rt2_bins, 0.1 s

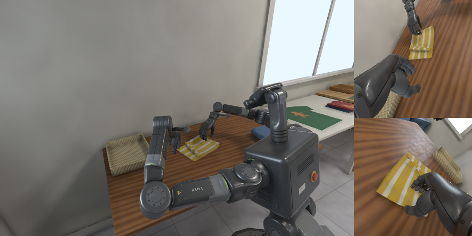R 586 -102 39, 0 5 -100, -9 99 5, 52, tips 15 13 124, 21 80 125, 4 81 125, -13 81 122, -28 83 109. L 453 267 173, 0 0 -100, -60 80 0, 34, tips 15 -22 124, 21 -71 125, 4 -71 125, -13 -72 122, -27 -74 109. Base. Camera -192 699 701, 75 -52 -41, -59 -81 -5

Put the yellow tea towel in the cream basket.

0 128 127 126 128 128 128 118 128 128 128 128 128 128 128 128 128 128 128 128 128 128 128 128 128 128 128 128 128 164 128 128 128 128 128 128 128 128 128 128 128 128 128 128 128 128 128 128
